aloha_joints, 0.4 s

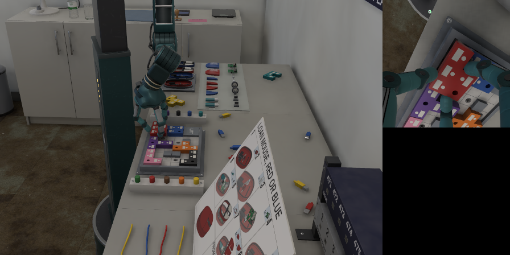R joints 102 5 99 -35 -109 -93, -28 -294 48, 11 2 -99, 93 -35 10, 46, tips 0 -22 150, 31 18 153, -31 18 153. Torso joints 756. Base. Camera -278 -1464 687, 27 84 -47, 95 -30 0
[1.782, 0.093, 1.728, -0.619, -1.899, -1.630, 0.31, 0.000, -0.022, 0.150, 0.031, 0.018, 0.153, -0.031, 0.018, 0.153, 0.756, 0.000, 0.000, 0.000]

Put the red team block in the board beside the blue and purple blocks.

[1.781, 0.091, 1.709, -0.614, -1.882, -1.617, 0.21, 0.000, -0.020, 0.149, 0.017, 0.011, 0.148, -0.016, 0.012, 0.149, 0.756, 0.000, 0.000, 0.000]
